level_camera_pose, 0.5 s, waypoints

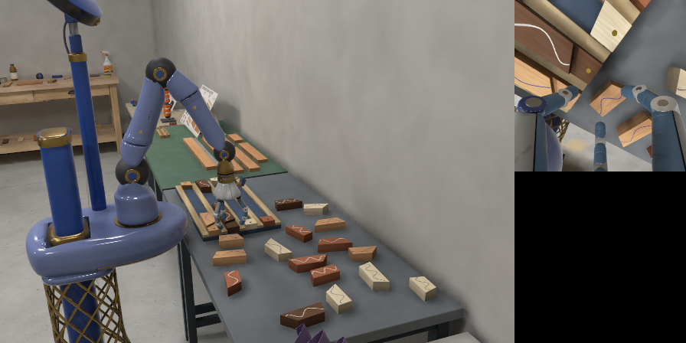R -124 727 1638, 0 100 1, 43 1 -91, 72, tips 0 -44 147, 38 22 147, -38 22 147. Base. Camera 807, -1 32 95, 100 3 0
R469682659500600501543501409072t500500500i500500500m500500500 B500500500

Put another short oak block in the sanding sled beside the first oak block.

R470683650500600500519500402072
